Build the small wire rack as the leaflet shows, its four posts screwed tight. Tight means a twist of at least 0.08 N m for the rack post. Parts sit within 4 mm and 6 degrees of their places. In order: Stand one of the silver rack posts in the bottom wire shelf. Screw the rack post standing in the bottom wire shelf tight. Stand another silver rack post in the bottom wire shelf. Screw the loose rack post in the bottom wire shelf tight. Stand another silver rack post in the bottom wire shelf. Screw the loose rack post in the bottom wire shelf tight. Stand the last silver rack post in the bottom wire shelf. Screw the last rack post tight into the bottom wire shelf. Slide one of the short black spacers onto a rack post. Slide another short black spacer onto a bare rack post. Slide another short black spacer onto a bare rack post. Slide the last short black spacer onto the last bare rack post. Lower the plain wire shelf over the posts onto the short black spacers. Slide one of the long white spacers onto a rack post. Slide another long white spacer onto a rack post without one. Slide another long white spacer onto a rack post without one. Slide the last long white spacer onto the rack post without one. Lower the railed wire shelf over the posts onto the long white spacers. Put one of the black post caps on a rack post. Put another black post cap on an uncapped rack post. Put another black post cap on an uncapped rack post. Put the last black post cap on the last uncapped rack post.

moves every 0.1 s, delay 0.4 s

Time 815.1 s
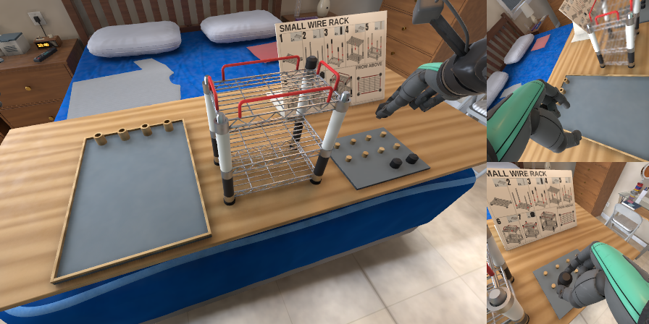C547 R565565344468591525561500579009t516530624i515565625m507544566r490542559l478541554e619535244 L396545317511599494448501415027t515482624i515424625m506456574r490460566l478461560e372557243 E506539

R474484494m500500502r500500501
R484493496
R493497498m500500502r500500501l501500501
R499499500500499501500
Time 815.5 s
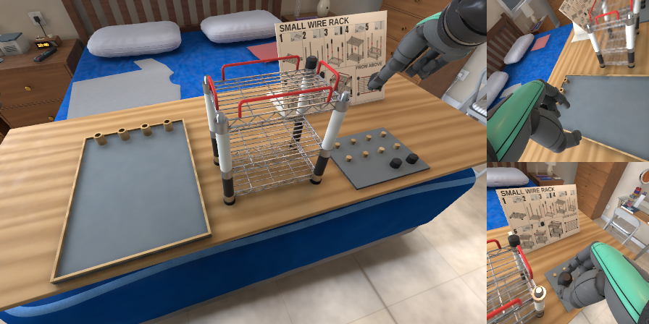C547 R553549341468591525561499579010t516530624i515565626m507544565r490542558l478541553e615529252 L396545317511599494448501415027t515482624i515424625m506456574r490460566l478461560e372557243 E506539

hold
hold
hold
R495505502500500499500
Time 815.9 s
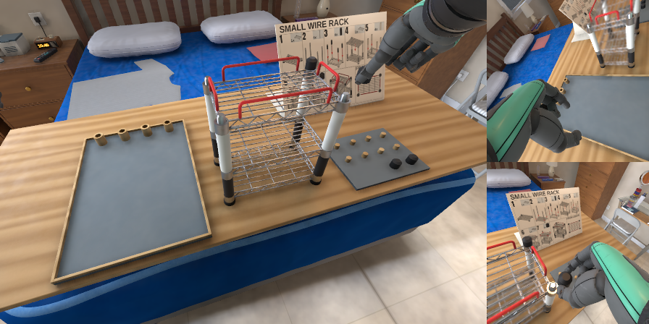C547 R547546340468592525561500579010t516530625i515565626m507544567r490542560l479540554e612527257 L396546317511599494448501415027t515482624i515424625m506456574r490460566l478461560e373558243 E506539

R490512504501500499500
R488517504501500499500
R492518503501500499500
R496516501
R499513500
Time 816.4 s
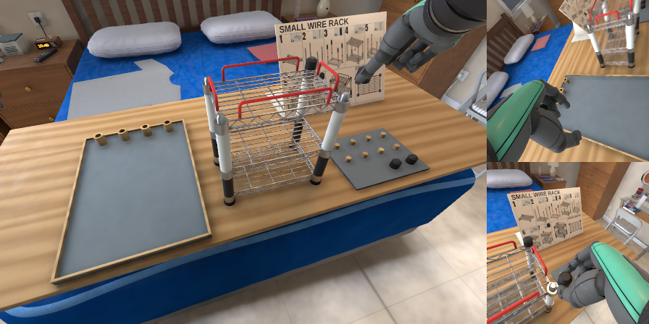C547 R547547340468591525560500580010t516530625i515565626m507544568r490542560l479540554e612527257 L396546317511599494448501415027t515482624i515424625m506456574r490460566l478461560e372558243 E506539

R500507500
hold
hold
hold
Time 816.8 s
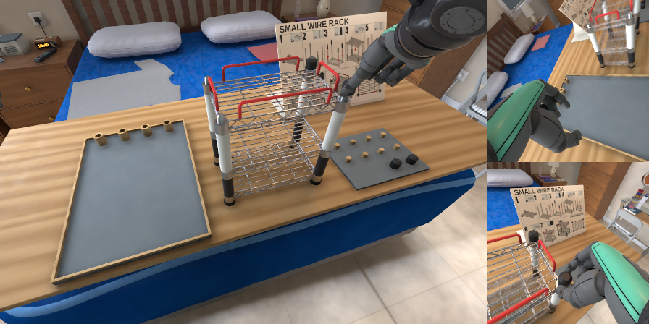C547 R543554341469592526560498580010t516530625i515565626m507544568r490542560l479540554e611529259 L396546317511599494448501415027t515482624i515424625m506456574r490460566l478461560e373557243 E506539

R499503499
R499506499t500503499i500495499r500500501
Rt500501500i500498500r500500501
Rt500499500i501500500r500500499
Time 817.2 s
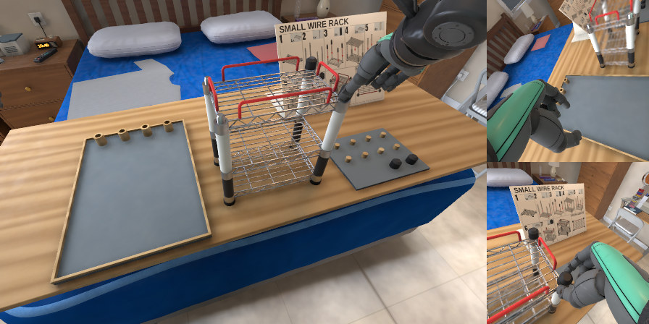C547 R543556342469591526560498580010t516530624i515566626m507544568r490542560l479540554e611530259 L396546317511599494448501415027t515482624i515424625m506456574r490460566l478461560e372558243 E506539

Rt500498500i500501500r500500499
R500500499t500497500i500501500
Rt500497500i500502500
Rt500494500i500505499m500500501r500500501l500500501
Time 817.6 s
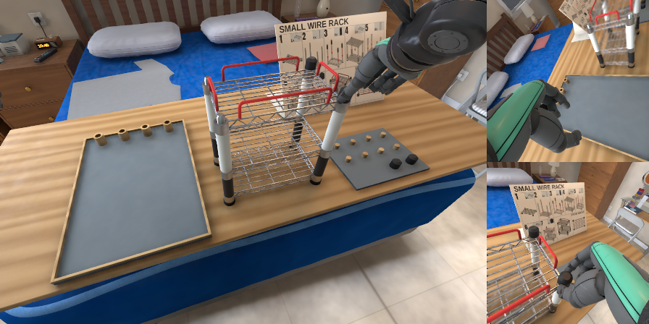C547 R543557341469591526560498580010t516530624i515567626m507544568r490542560l479540555e611531259 L396546317511599494448501415027t515482624i515424625m506456574r490460566l478461560e372557243 E506539

R500500500m500500502r500500502l500499502
Ri500502500m500499505l500498503
Ri500499500r499500502
Rm500500504r499500502l500500502
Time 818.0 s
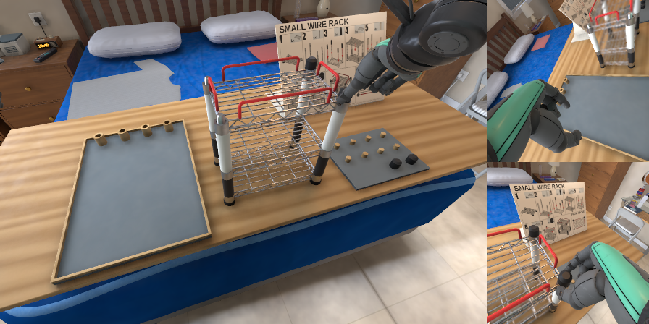C547 R543557341469591526560498580014t516528624i515569626m507544568r490542560l479540555e611531259 L396546317511599494448501415027t515482624i515424625m506456574r490460566l478461560e372558243 E506539

hold
Rr500500502l500500502
hold
hold
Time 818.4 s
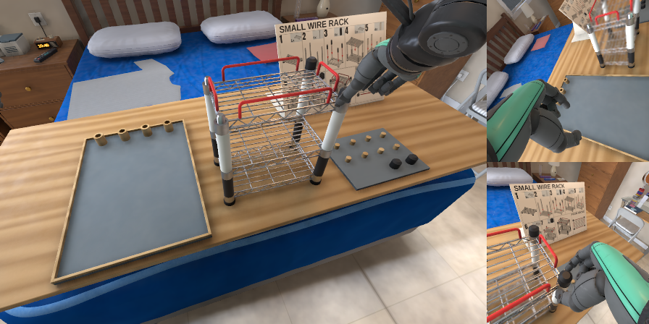C547 R543557341469591526560498580020t515523624i515572626m507543572r490542562l479539557e611531259 L396546317511599494448501415027t515482624i515424625m506456574r490460566l478461560e373558243 E506539

R502491498t500495500i500504500r500499501
R505484497
R516487495500496498500r500499501
R527500494499492496500
R536517493498489495500
R539529494498487495500
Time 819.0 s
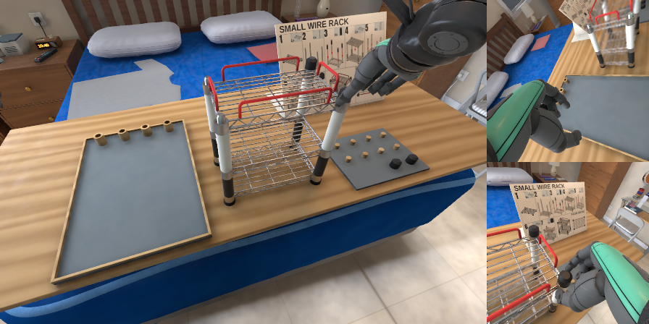C547 R543556341469591526560498580021t515522624i515572625m507544574r490541565l478539560e611531259 L396546317511599494448501415027t515482624i515424625m506456574r490460566l478461560e372557243 E506539

R540536494498487495500
R540537495498487495500
R539537498499486494500
R539537502499486494500
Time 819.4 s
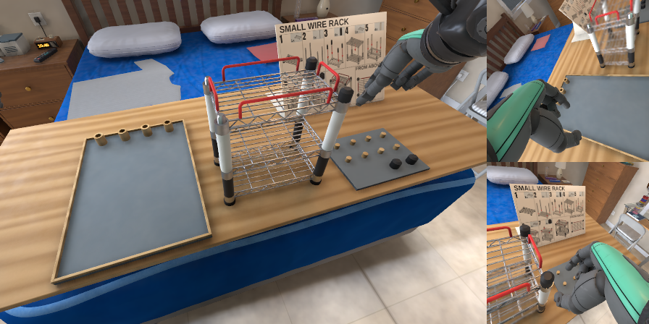C547 R552556339471593522552497585027t515518624i515576625m507544574r490540566l478539560e616531251 L396546317511599494448501415027t515482624i515424625m506456574r490460566l478461560e373558243 E506539

R538538506498486494500
R537538511498486494500
R535538516498486494500
R534537520499486494500e497503513
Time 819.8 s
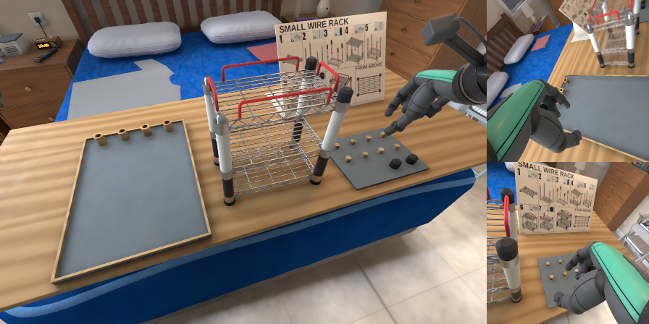C547 R568571337474596514534496594027t515518624i515576625m507544574r490540566l478539560e621535237 L396546317511599494448501415027t515482624i515424625m506456574r490460566l478461560e373558243 E506539

R533537522499487494500e495505519
R533535523499487494500
R529534521499488494500
R526529519499489495500
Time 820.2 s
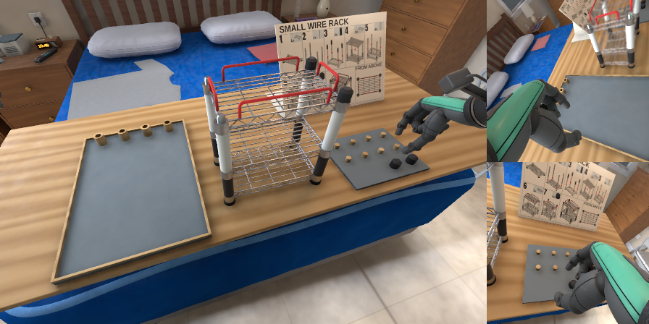C547 R584586341479598506515497599027t515518624i515576625m507544574r490540566l478539560e622538234 L396546317511599494448501415027t515482624i515424625m506456574r490460566l478461560e372558243 E506539

R519522515499492496500
R513515510500494497500
R506507505
hold
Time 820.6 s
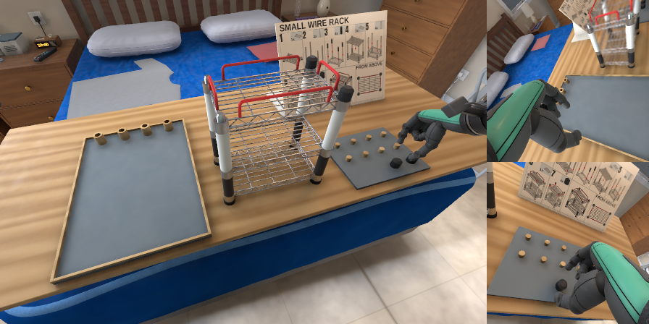C547 R597601349486599501496499600027t515518624i515576625m507544574r490540566l478539560e619540242 L396545317511599494448501415027t515482624i515424625m506456574r490460566l478461560e372557243 E506539

R500499500
hold
R500501500t500502500i500498500
R498506500t500505500i500496500m500500499l501500499
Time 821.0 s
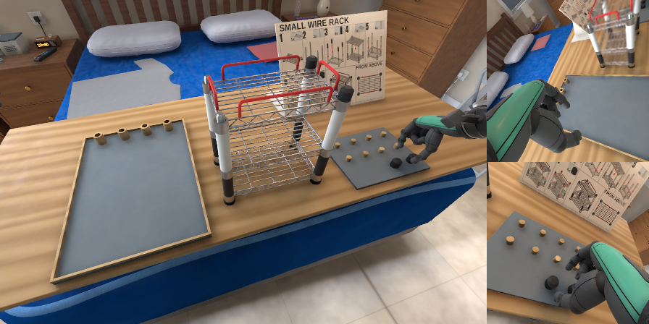C547 R603608354490599499487500599027t515518624i515576625m507544574r490540566l478539560e616543248 L396545317511599494448501415027t515482624i515424625m506456574r490460566l478461560e372557243 E506539

R497512500t500502500i500498500m499500500l501500500
R495517500t500504500i500497500
R495519500t499499500i499501500
R496518500
R497513500
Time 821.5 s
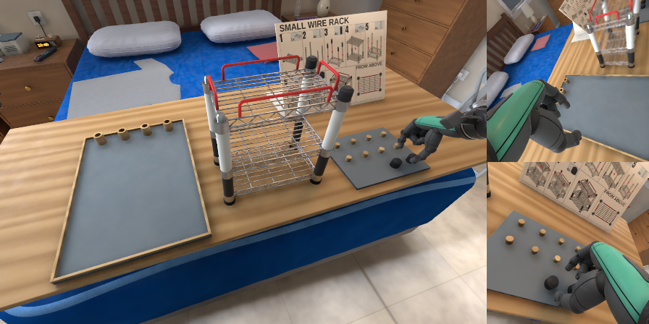C547 R603609354490599499487499599024t515520624i515574625m507544574r490540566l478539560e616544248 L396545317511599494448501415027t515482624i515424625m506456574r490460566l478461560e372557243 E506539

R498507500t500499500
hold
hold
Rt500503500i500497500
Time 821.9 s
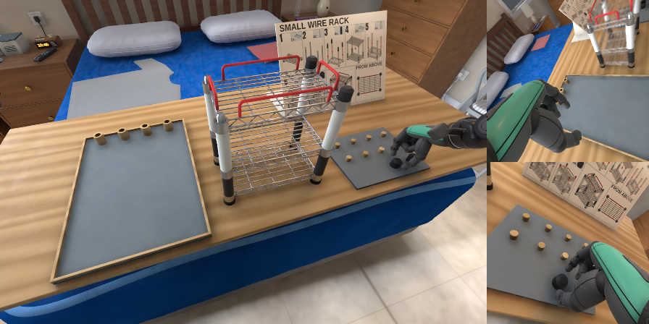C547 R601616354490599499487500599022t515521624i515573625m506544574r490540566l479539560e615546250 L396545317511599494448501415027t515482624i515424625m506456574r490460566l478461560e372557243 E506539

Rt500505500i500495500
Rt500505500i500495500
Rt500505500i500495500
Rt500504500i500494500
Rt500504500i500494500
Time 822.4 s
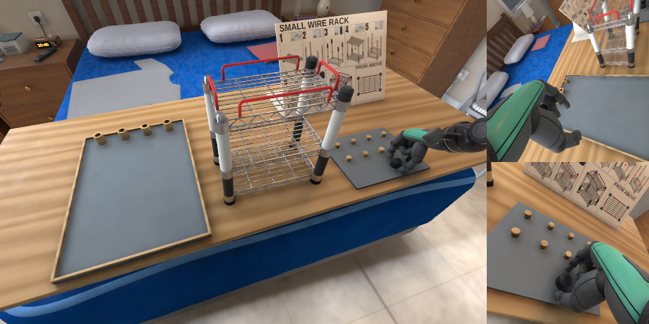C547 R600618354490599499487499599023t515521624i515573625m506544574r490540566l479539560e615547250 L396545317511599494448501415027t515482624i515424625m506456574r490460566l478461560e372557243 E506539

Rt500504500i500494500
Rt500501499i500498499
Rt501505498i501494498m500500499r500500499l500501499
Rt501508498i501493498m501500497r500500497l501500497
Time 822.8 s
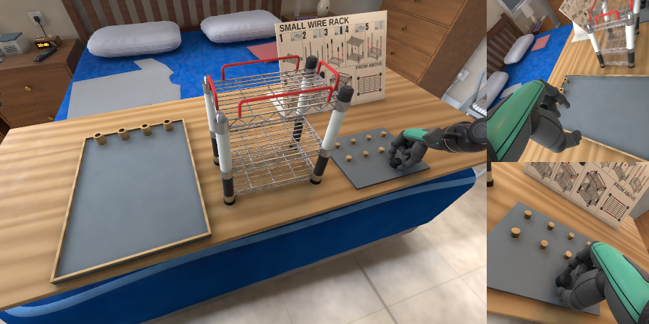C547 R600618354490599499487499599013t515527624i515567626m506544574r490540566l479539560e615547250 L396545317511599494448501415027t515482624i515424625m506456574r490460566l478461560e372557243 E506539

hold
Rm500500497r500500497l501500497
Rt500506499m500500497r500500497
Rm500500497l500500498
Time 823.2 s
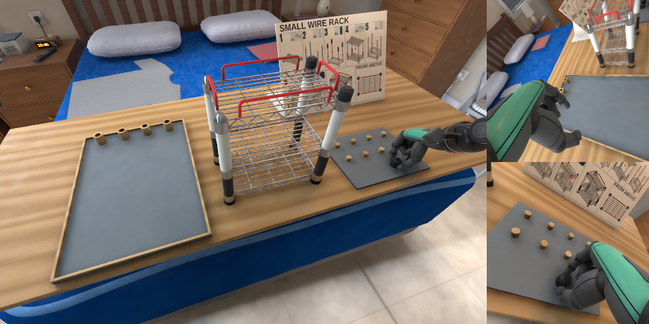C547 R600618354490599499487499599011t515528624i516564625m506544574r490540565l479539559e615547250 L396545317511599494448501415027t515482624i515424625m506456574r490460566l478461560e372557243 E506539

Rm500500497r500500497l500500498
R500498500
R500490500t501507498m500500497r500501498l500501498
R499479500500499500500
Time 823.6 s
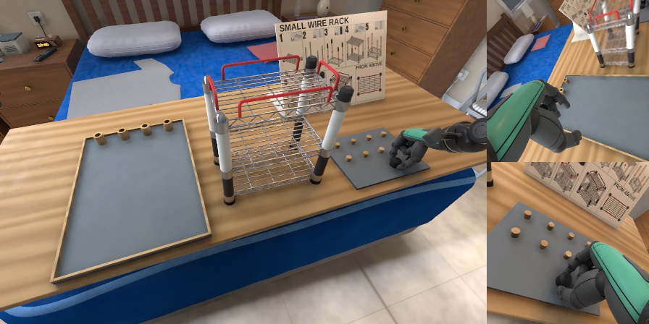C547 R600618354490599499487499599010t515529624i515564626m506544569r490540561l479539556e615547250 L396545317511599494448501415027t515482624i515424625m506456574r490460566l478461560e372557243 E506539

R492467501500498500500
R482460503499496500500m500500499r500501499l500501499e501485502
R473456506499494500500
R468455508500493500500
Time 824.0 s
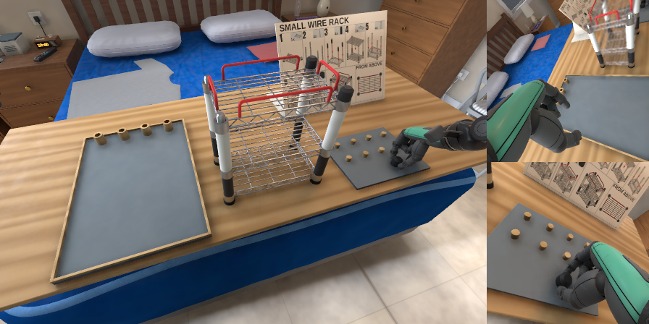C547 R600615354490599499487499599010t515529624i515564626m507544566r490541559l479540553e615546250 L396545317511599494448501415027t515482624i515424625m506456574r490460566l478461560e372557243 E506539

R465456508500492500500
R465455508500492500500
R464454507500492500500
R464455507500492500500
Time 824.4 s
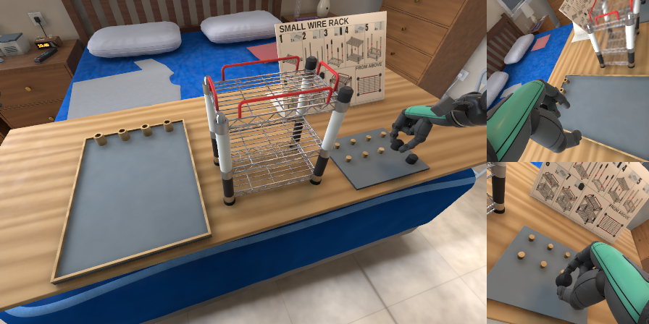C547 R593599356490599498481500598010t515529624i515564626m507544565r490542558l478541552e616542250 L396545317511599494448501415027t515482624i515424625m506456574r490460566l478461560e372557243 E506539

R465455508499492501500e488484519
R465455508499492501500
R465455508500492500500
R465455507500492500500
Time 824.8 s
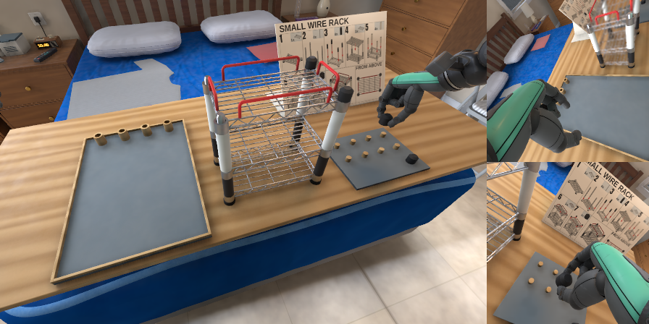C547 R578581359491600497470500595010t515529624i515564626m507544565r490542558l478541552e613537255 L396546317511599494448501415027t515482624i515424625m506456574r490460566l478461560e372557243 E506539

R465455507500492500500
R464454507500492500500
R464456507500492500500e474477521
R463457505500492500500
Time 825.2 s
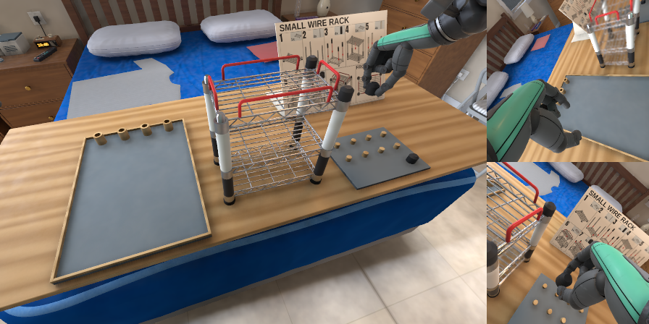C547 R564563362491599496459500591010t515529624i515564626m507544565r490542558l478541552e608531263 L396545317511599494448501415027t515482624i515424625m506456574r490460566l478461560e372557243 E506539

R459462500500492500500
R454469494500491500500
R452482485500491500500
R451493478500491500500
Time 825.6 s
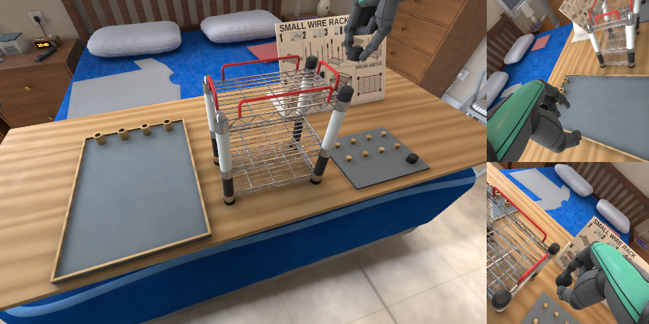C547 R550545365491599494449500586010t515529624i515564626m507544565r490542558l478541552e598524272 L396545317511599494448501415027t515482624i515424625m506456574r490460566l478461560e372557243 E506539

R452504472500491501500e499501501
R453510470500492501500e501503500
R455513468500492500500e500504501
R454513468500492500500e497505503
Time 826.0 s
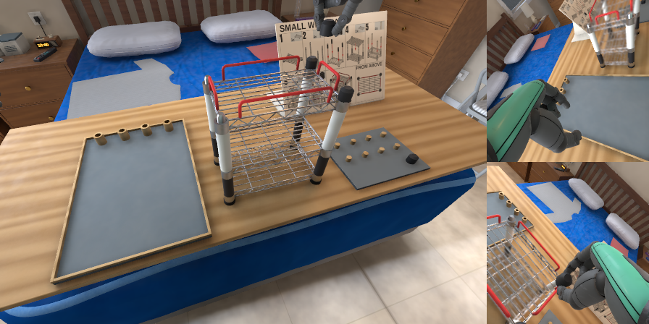C547 R531534361492599493439501579010t515529624i515564626m507544565r490542558l478541552e589518278 L396545317511599494448501415027t515482624i515424625m506456574r490460566l478461560e373557243 E506539

R454512468500492501500e494502504
R454514469499492501500e490501506
R457512471500493500500
R462512474500494500500
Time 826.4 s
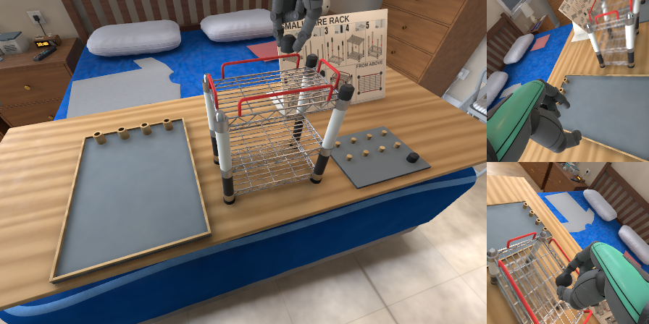C547 R512538349493600493430501572010t515529624i515564626m507544565r490542558l478541552e588518279 L396545317511599494448501415027t515482624i515424625m506456574r490460566l478461560e372557243 E506539

R471508480500495500500
R481505486500496500500
R490502492
hold
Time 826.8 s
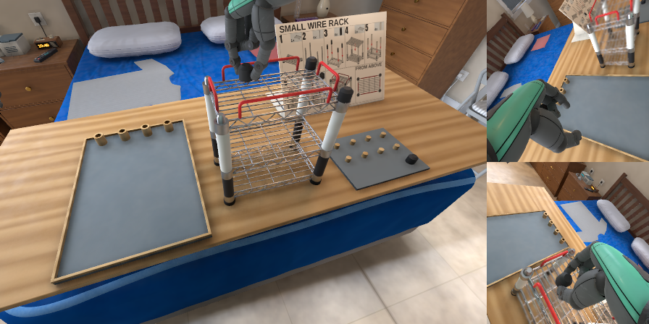C547 R494544337494600492423501564010t515529624i515564626m507544565r490542558l478541552e585519281 L396546317511599494448501415027t515482624i515424625m506456574r490460566l478461560e372557243 E506539

R500500500499500501500
hold
hold
R498505493501500500500
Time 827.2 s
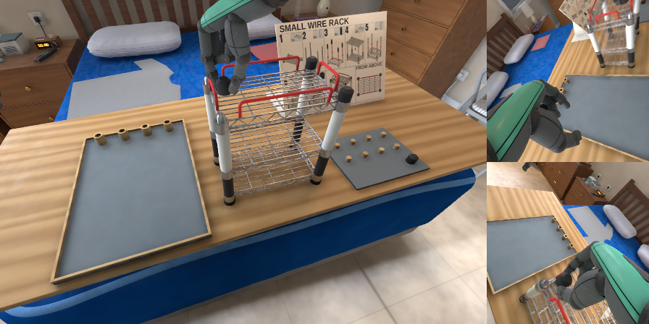C547 R487546331495600492420501561010t515529624i515564626m507544565r490542558l478541552e582520283 L396546317511599494448501415027t515482624i515424625m506456574r490460566l478461560e373557243 E506539

R496511487502500501500
R496517486
R498518490501500501500
R498517494
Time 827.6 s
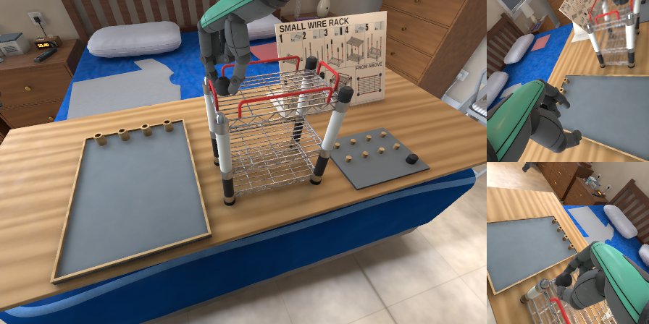C547 R487546331494599491420500561010t515529624i515564626m507544565r490542558l478541552e582520283 L396546317511599494448501415027t515482624i515424625m506456574r490460566l478461560e372557243 E506539

R499513498
R500507500
hold
hold
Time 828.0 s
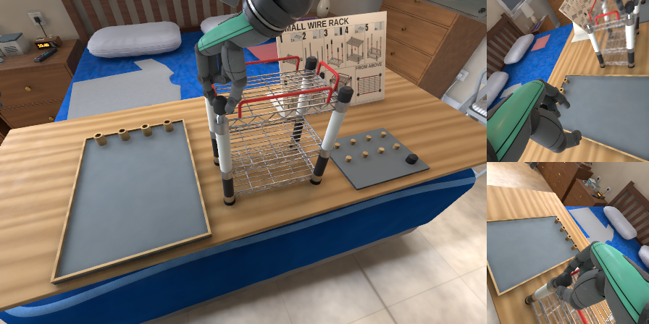C547 R486553327493599493420498560010t515529624i515564626m507544565r490542558l478541552e584522282 L396545317511599494448501415027t515482624i515424625m506456574r490460566l478461560e372557243 E506539

hold
R501502499
R501504499t501504499i500494498
R501504499t500501500i500498500
Rt500499500i501500500
Rt500498500i500501500
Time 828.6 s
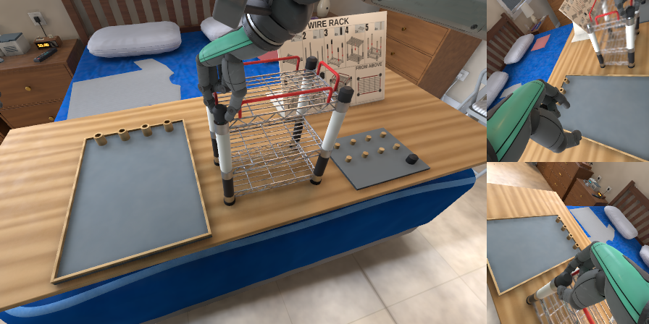C547 R486555327492599493420498561010t515529624i515564626m507544565r490542558l478541552e585524282 L396546317511599494448501415027t515482624i515424625m506456574r490460566l478461560e372557243 E506539

Rt500498500i500501500
R500500500501500500500t500497500i500502500
Rt500495500i500505499m500500502r500500501l500500501
Rm500501504r500498503
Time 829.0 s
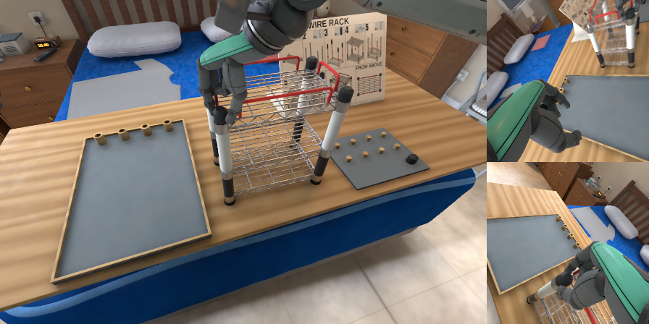C547 R486557326492599493420498561011t515529624i515566626m507544565r490542558l478541552e585525282 L396546317511599494448501415027t515482624i515424625m506456574r490460566l478461560e373557243 E506539

Ri500503500m500500506r500499506l501498505
Rm500500506
Rm500499505r500500504l500500503
Ri500499500m500500502l500500503
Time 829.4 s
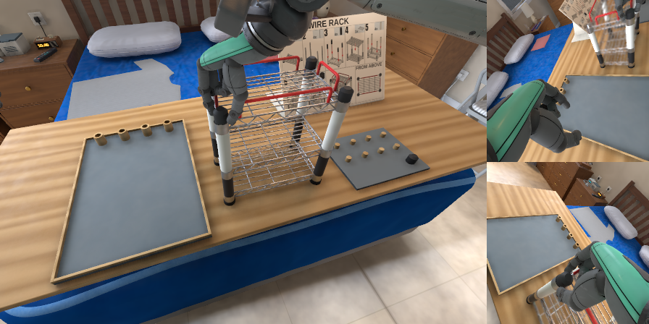C547 R486557326492600494420498560016t515525624i515569626m507544565r490542558l478541552e585525282 L396546317511599494448501415027t515482624i515424625m506456574r490460566l478461560e372557243 E506539

Rm500500502r500500502l500500502
hold
Rl500500501
R500498500t500496501i499503500
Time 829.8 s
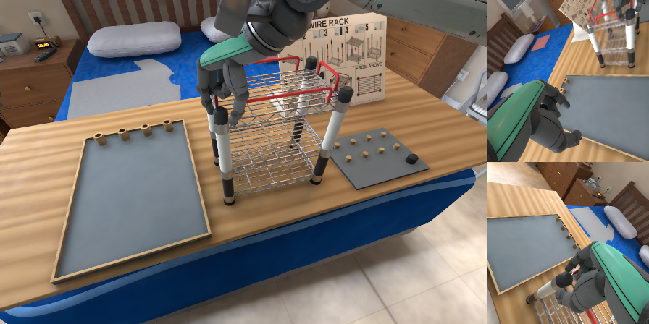C547 R486557327492600494420498560020t515523624i515572626m507544572r490540564l479539557e585525282 L396546317511599494448501415027t515482624i515424625m506456574r490460566l478461560e372557243 E506539

R502490501t500495501i499504500e500492499
R506480503i500503500
R518474506500502500500
R532473509499504500500
R546477511499506500500
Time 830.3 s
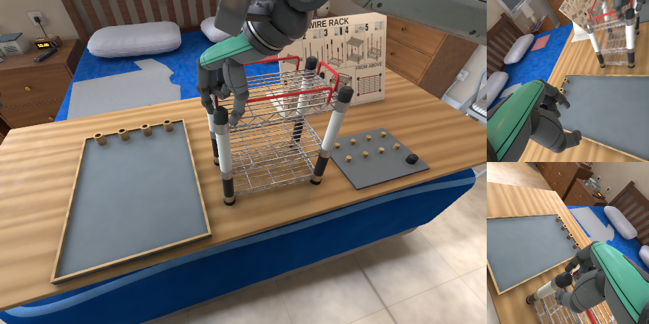C547 R486556327492600494420498560022t515521624i515573626m507544574r490540566l478539560e585525282 L396546317511599494448501415027t515482624i515424625m506456574r490460566l478461560e372557243 E506539

R553483512500507500500
R556486513500508500500e526499480
R556487513499508500500e524497479
R556486513499508500500
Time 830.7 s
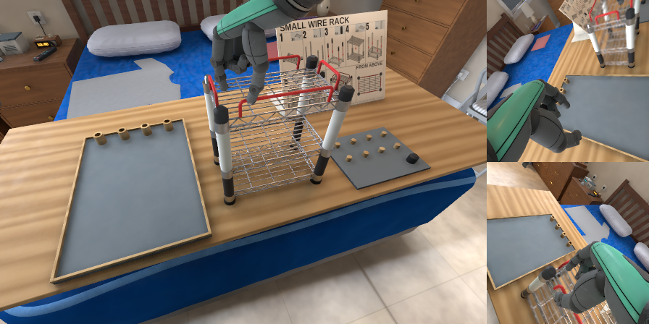C547 R495546329492599494423498563026t515518625i515575626m507544574r490540566l478539560e589521279 L396545317511599494448501415027t515482624i515424625m506456574r490460566l478461560e373557243 E506539

R555488513500508499500
R556489513500508499500
R556490513500508500500
R556495513499508500500
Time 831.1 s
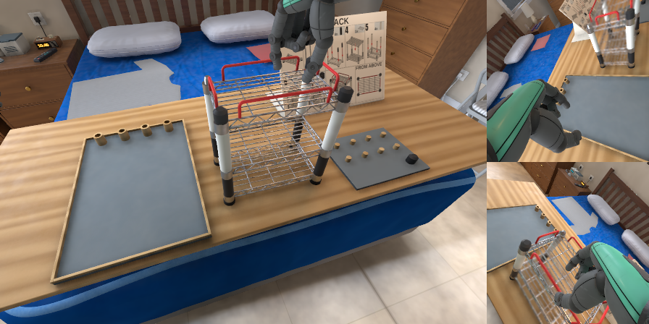C547 R517541335491599494430498571026t515518625i515575626m507544574r490540566l478539560e599521271 L396546317511599494448501415027t515482624i515424625m506456574r490460566l478461560e372558243 E506539

R555504513499509500500e513502484
R553516512500509499500
R549526511500509499500
R544535510500508499500
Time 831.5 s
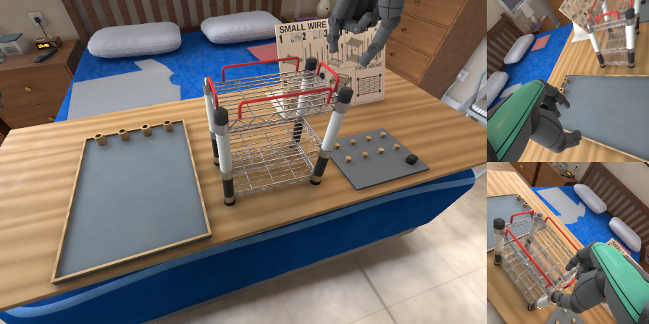C547 R540537340490599495439498579026t515518625i515575626m507544574r490540566l478539560e606522264 L396546317511599494448501415027t515482624i515424625m506456574r490460566l478461560e373558243 E506539

R541541510500508500500
R538544509500508500500
R538544509500508500500
R537543508500508499500
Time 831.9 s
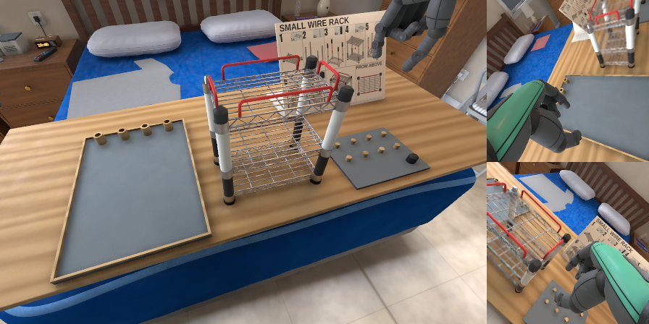C547 R560543345490599496449499586026t515518625i515575626m507544574r490540566l478539560e612525257 L396545317511599494448501415027t515482624i515424625m506456574r490460566l478461560e372557243 E506539

R538543508500508499500e505509490
R537543509500508500500e503509494
R538543509500508500500e502509496
R538545508500508500500
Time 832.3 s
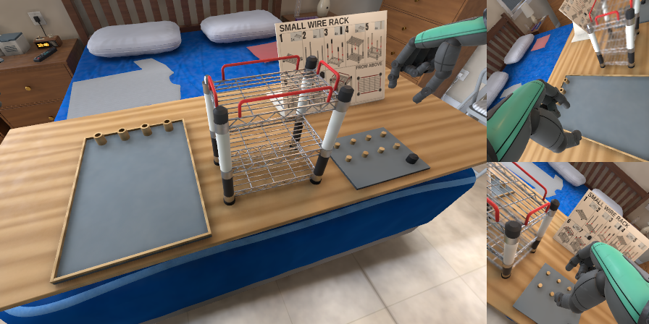C547 R576561349490599496459499591026t515518625i515575626m507544574r490540566l478539560e616531251 L396545317511599494448501415027t515482624i515424625m506456574r490460566l478461560e372557243 E506539

R538544508500508499500
R538543509500508499500
R537542509500508499500
R535540508500508500500
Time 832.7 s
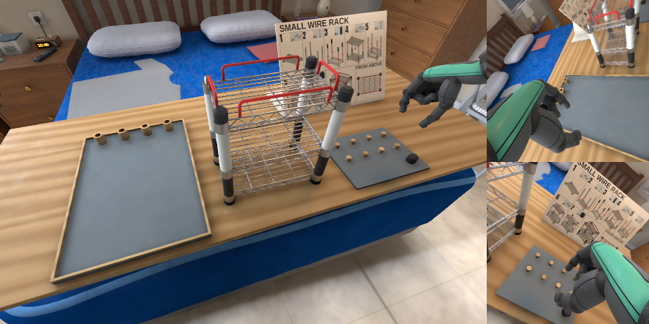C547 R591579353489599497469500595026t515518625i515575626m507544574r490540566l478539560e617535249 L396545317511599494448501415027t515482624i515424625m506456574r490460566l478461560e372557243 E506539

R531536507500507500500
R524528505500505499500
R517519504501503499500
R509509502501502499500
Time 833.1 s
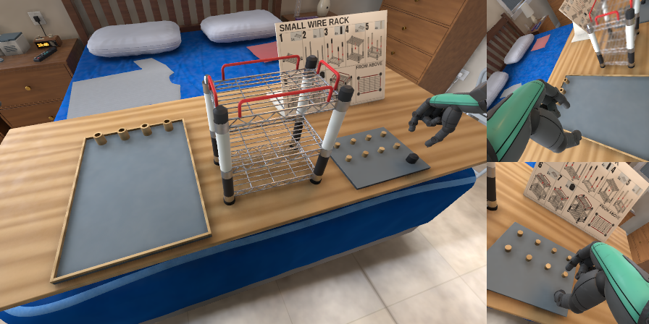C547 R607597356489599497480500598026t515518625i515575626m507544574r490540566l478539560e616540250 L396545317511599494448501415027t515482624i515424625m506456574r490460566l478461560e372557243 E506539

hold
hold
R500500500500500500500
R500500500
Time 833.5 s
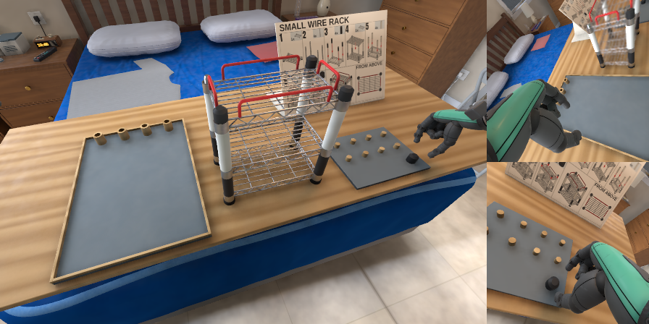C547 R616607358489599498486500599026t515518625i515575626m507544574r490540566l478539560e613545254 L396545317511599494448501415027t515482624i515424625m506456574r490460566l478461560e372557243 E506539

hold
R499500500t500502500i500498500
R498505500
R497512500
